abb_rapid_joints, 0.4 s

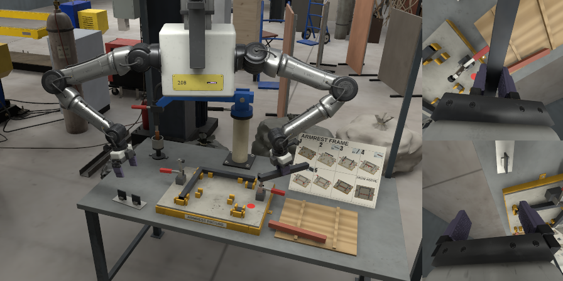R joints 0 79 -74 132 16 -44 11, 133 -322 238, 8 19 -98, -92 40 0, 94. L joints 49 73 -119 132 30 -70 18, 149 375 246, -12 24 -96, 90 44 0, 25. Torso joints 641. Base. Camera 1615 62 1157, -89 0 -46, -1 100 0
T_ROB_R: MoveAbsJ [-0.5,78.7,-73.9,132.2,15.8,-43.6,11.3], vmax, fine, tool0;
T_ROB_R: g_MoveTo 94.0;
T_ROB_L: MoveAbsJ [48.7,73.3,-119.2,131.6,30.3,-70.3,17.8], vmax, fine, tool0;
T_ROB_L: g_MoveTo 24.9;
Set_torso [641.2];
Set_base [0.0,0.0,0.0];

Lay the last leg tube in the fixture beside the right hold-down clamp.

T_ROB_R: MoveAbsJ [-0.5,78.7,-73.9,132.1,15.8,-43.6,11.3], vmax, fine, tool0;
T_ROB_L: MoveAbsJ [42.8,65.3,-114.3,134.3,33.3,-76.3,41.2], vmax, fine, tool0;
T_ROB_L: g_MoveTo 0.5;
